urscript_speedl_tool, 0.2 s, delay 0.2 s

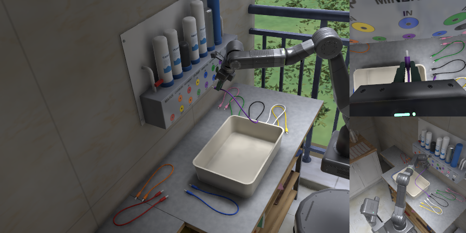R 105 861 1415, -33 92 23, 56 0 83, 12. Base. Camera 1992, -8 58 81, 99 13 0

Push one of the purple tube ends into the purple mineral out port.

speedl(in_tool([0.060, 0.005, 0.025, 0.00, 0.00, 0.00]), a=5)
rq_move(255)
set_base([0.000, 0.000, 0.00])
